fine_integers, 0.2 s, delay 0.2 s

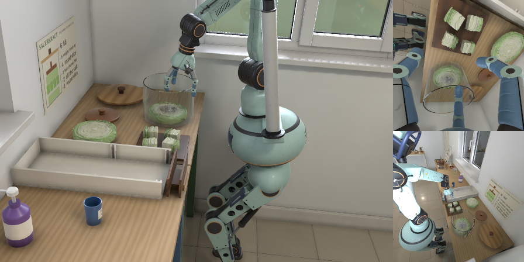R 282 142 245, 22 -4 -97, 96 -18 23, 92, tips 0 -75 147, 38 22 146, -38 22 147. Base. Camera 80 1770 924, 6 -88 -47, -99 -10 5
28154,14153,24466,22825,18875,2240,9222,0,-7499,14714,3782,2186,14642,-3774,2196,14665,0,0,0

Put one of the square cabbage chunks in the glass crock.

28430,14228,16654,22817,18881,2239,7917,0,-5577,14648,3805,2251,14639,-3826,2173,14662,10,-11,0
